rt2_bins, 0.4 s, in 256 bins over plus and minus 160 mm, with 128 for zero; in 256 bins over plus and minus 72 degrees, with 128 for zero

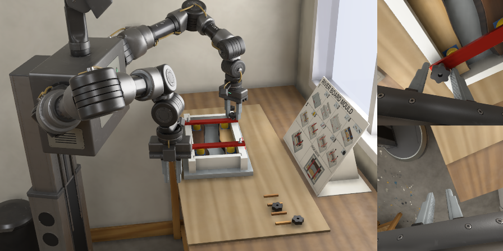R 402 -284 1136, 1 0 -100, 99 14 0, 23. L 477 429 989, 0 0 -100, -87 50 0, 42. Base. Camera 716 -1441 1904, -20 87 -45, 98 20 -4

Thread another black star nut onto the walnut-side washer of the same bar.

0 128 128 128 128 128 128 202 126 145 155 128 128 169 157 128 128 128
